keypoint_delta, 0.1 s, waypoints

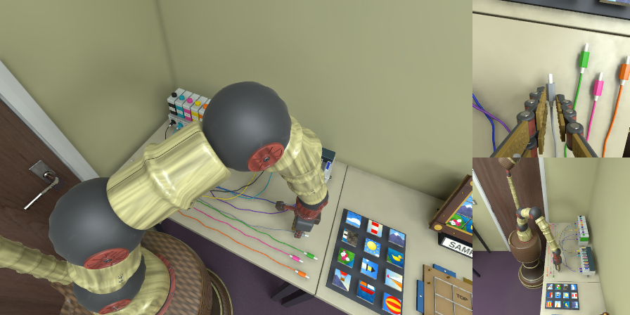R 247 834 287, 9 100 -2, -27 0 -96, 13. Base. Camera 1708, 2 80 60, 100 -2 0

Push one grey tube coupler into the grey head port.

R491474547491501494510501517 B500500499
